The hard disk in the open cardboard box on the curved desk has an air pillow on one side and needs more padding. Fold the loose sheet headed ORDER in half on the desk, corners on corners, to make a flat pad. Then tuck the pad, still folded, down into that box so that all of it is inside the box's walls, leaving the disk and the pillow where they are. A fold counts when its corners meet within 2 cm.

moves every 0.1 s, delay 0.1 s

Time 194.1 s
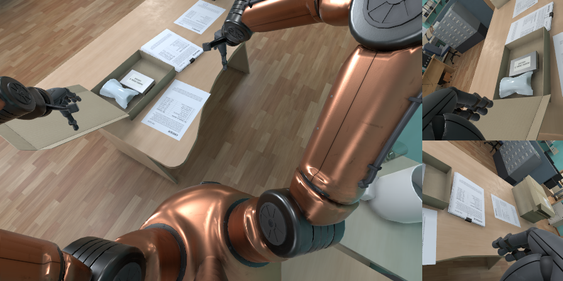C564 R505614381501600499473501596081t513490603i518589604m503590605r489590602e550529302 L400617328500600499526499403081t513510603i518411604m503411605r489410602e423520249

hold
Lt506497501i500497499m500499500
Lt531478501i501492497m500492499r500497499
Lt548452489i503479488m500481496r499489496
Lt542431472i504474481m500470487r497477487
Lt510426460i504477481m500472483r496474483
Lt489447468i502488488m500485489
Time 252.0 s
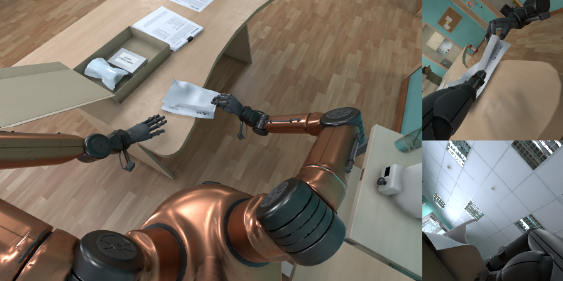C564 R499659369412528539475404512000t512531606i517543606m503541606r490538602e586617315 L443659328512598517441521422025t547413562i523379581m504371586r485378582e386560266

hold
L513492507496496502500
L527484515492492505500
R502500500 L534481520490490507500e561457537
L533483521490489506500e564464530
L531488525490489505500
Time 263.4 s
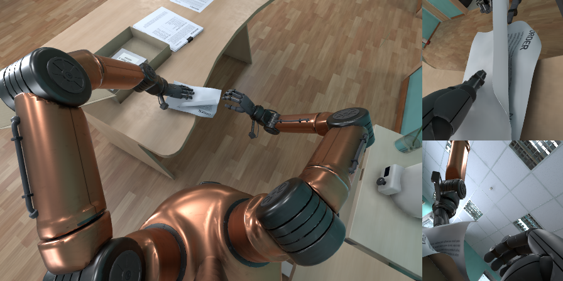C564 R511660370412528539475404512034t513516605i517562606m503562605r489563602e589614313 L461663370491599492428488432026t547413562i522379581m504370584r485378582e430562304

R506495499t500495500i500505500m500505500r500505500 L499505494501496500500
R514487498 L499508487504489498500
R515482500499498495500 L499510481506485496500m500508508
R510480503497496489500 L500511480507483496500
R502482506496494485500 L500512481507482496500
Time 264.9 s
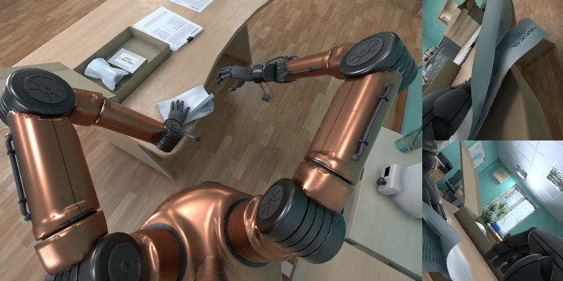C564 R509644378446584509417445513044t513511605i518567606m503567605r489568602e576568322 L466670351498598522509522403026t547413562i522379581m504371585r485378582e417573304

R484493504497498482500e473476502 L507504490498479500500
R483494503497499481500 L507504492498479500500m498510510
R482494502497500481500 L507504492498478499500e518515509
R482494502497500482500 L507504493498478499500e516516508
R483495502498500484500 L507504494498479499500
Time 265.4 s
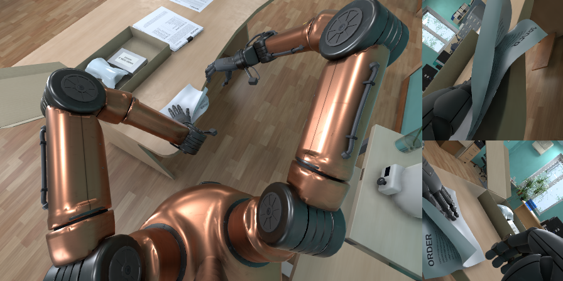C564 R502641379475597503404474514044t513511605i518567606m503567605r489568602e559555323 L470670348491597521542523412026t547413562i522379581m504370585r485378582e429578309

R489496502499500489500 L507504496498480499500m497511510
R496498501 L506503497498481499500m497511511
L503496497497486499500
L501486497
L500476497498500499500
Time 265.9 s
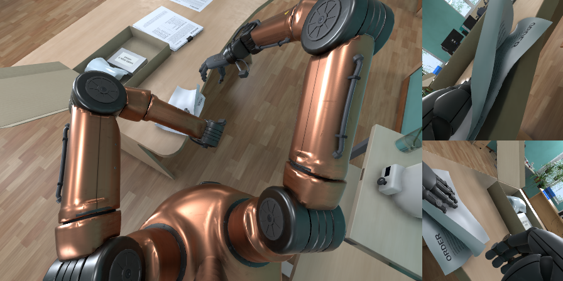C564 R498640380491600501401491514044t513511605i518567606m503567605r489568602e549550322 L473669346484597516569523431025t547413562i522379581m504373587r485378582e437583312

L499469496499503499500m499502502e490479494
L497469489500511499500m501493493e481475490
L495473481500521500500m502491491
L493478476500527500500m502494494
L491481476500529500500m501497496
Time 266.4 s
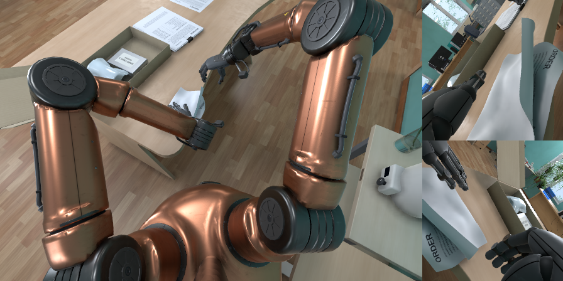C564 R498640380491600501401491514044t513511605i518567606m503567605r489568602e549550323 L472655341488598517557521420024t547413562i522379581m502375589r485378582e430570307

L489489478499529500500e465477474
L489497480499529500500e465485474
L490504482500529500500e466491475
L490509485500528500500e467497476
L490510489500525500500e471500478
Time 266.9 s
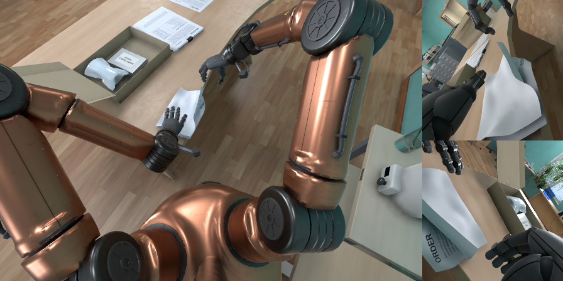C564 R498640380491600501401491514044t513511605i518567606m503567605r489568602e549550323 L466651329499598521501521402025t547413562i522379581m503372585r485378582e412558294

L491509492500521500500e475500480
L495505495500514500500e484501486
L498502498e494500495
Le499499500
hold
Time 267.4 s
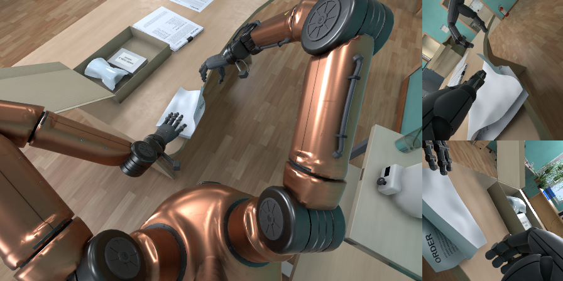C564 R498640380491600501401491514044t513511605i518567606m503567605r489568602e549550322 L464654326505598520475521406025t547413562i522379581m503372585r485378582e401559286

L500500500500500500500
L496503504500506500500
L491508510500514500500
L487513514500520500500
L485518517499523500500
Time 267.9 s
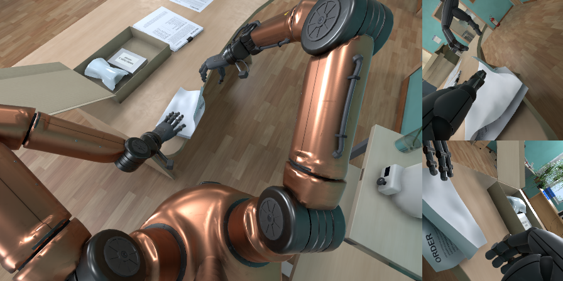C564 R498640380491600501401491514044t513511605i518567606m503567605r489568602e549550323 L461657329508598520462521410025t547413562i522379581m503372585r485378582e399559284

L488521512499518500500
L493522505500508500500
R493500497499500498500e489496499 L499522501
R483500495499500497500e479493499 L500521500
R476500493500500497500e477493499 L500514500
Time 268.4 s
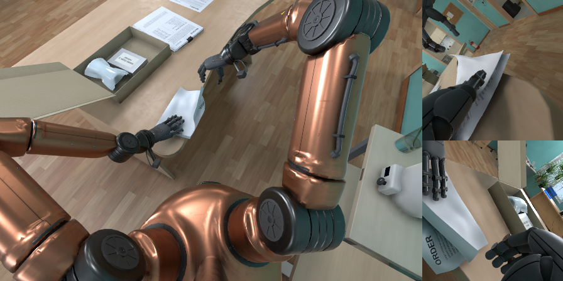C564 R496640380492600501401492514044t513511605i518567606m503567605r489568602e547550322 L457668333511598517444520420025t547413562i522379581m503372585r485378582e392570282

R475500492500500496500e479495498
R476501492499500496500e478496498 L502503499499497500500m500503504
R477501493499500496500e475495497 L506502497498492500500m500503505
R483500495e481496497 L508502496498489500500m500504506r501502502e509502511
R493500498500500499500e492498498 L509502496498488501500
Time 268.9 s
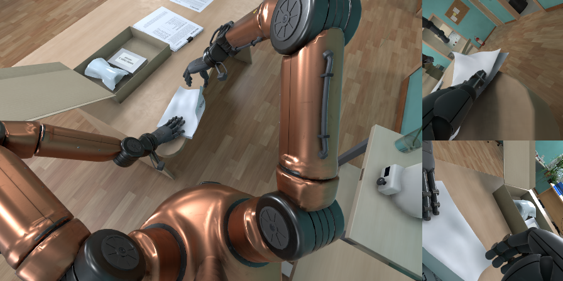C564 R483640375499600500401499514044t513511605i518567606m503567605r489568602e535547322 L459671333511597519451522416027t547413562i522378580m504368582r485377580e392574284

L509502497498488501500i500501500m500505506
L509502497498488501500r500502503
L505502498498492501500m500506506
L502502498498496501500i501500498m499506507r500502503
Li501500498m499507507
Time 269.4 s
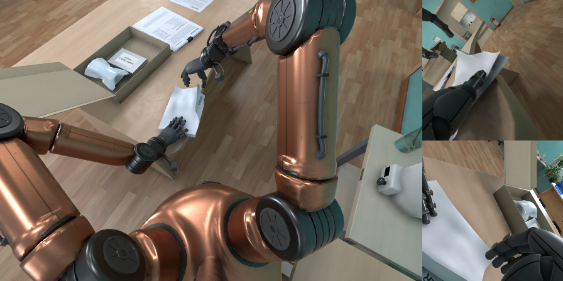C564 R482641375500600500401500514044t513511605i518567606m503567605r489568602e533546321 L462670332508597521466523409026t547413562i522379581m504369583r485378582e396576289

L500503499i501499497m499507507
Li501499496m499507508r500502501
R501508500 Li501498494m499507508r500502501
R501519499 Li500499497r501502500
R501528499 Li499502502m499508508r501503501
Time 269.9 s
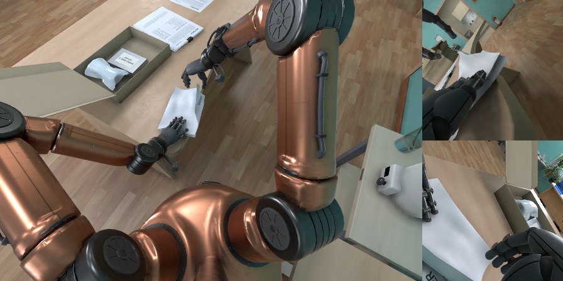C564 R482643375500600500401500514044t513511605i518567606m503567605r489568602e533547322 L463670332507597522467523409026t547413562i523378578m504370584r485379583e396576290

R501531499 Li499502504r501502499
R504530499 Li500503505m499508509
R507526499
R511516498 Li500500501m499509510r500499500
R515507498 Lr499498499
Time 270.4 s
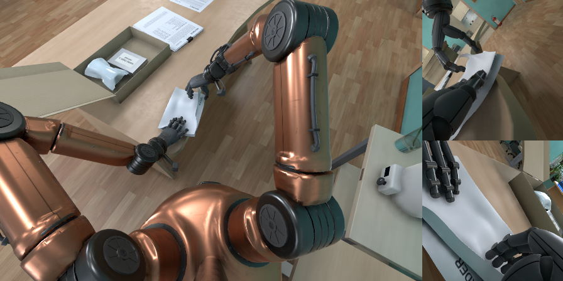C564 R485658374500600500401500514044t513511605i518567606m503567605r489568602e534556328 L463670332507597522467523409026t547413562i522380581m504370584r486380581e396577290

R517501498e515499499 L499503499r499498500
R517500498 Lm500510510r500500501
R514502498
R511503498 Lm500511510
R507502499
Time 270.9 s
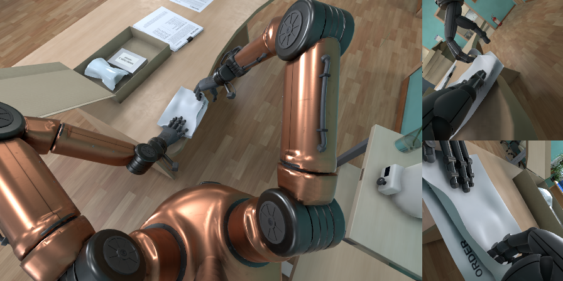C564 R493659373500600500401500514044t513511605i518568606m503568605r489568602e540556327 L463670332507597522467523409026t547413562i522379581m503370584r485379582e396576290

hold
Lm500511511
hold
Ri500498499 Lm500512511
R498498500 Lm500512512
R495494501
R491494502 L501503498497497500500i501501500m500512512
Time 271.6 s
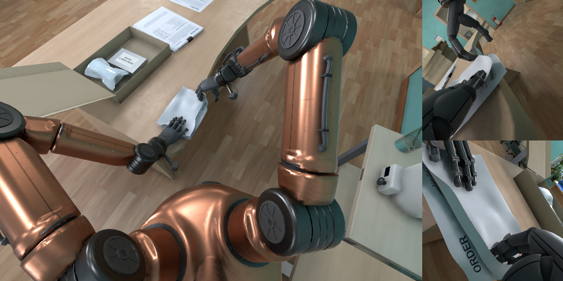C564 R494659373500600500401500514044t513511605i518567605m503567605r489568602e541556327 L463670332507597522467523409025t547413562i522379581m504370584r485379582e396576290

R489496503 L504504498497494500500
R489498503i500501501 L506504497497492500500
R489498503 L507504497497492501500m500513512
R489499502 L507505498497492501500
R490499501 L507505498497491500500
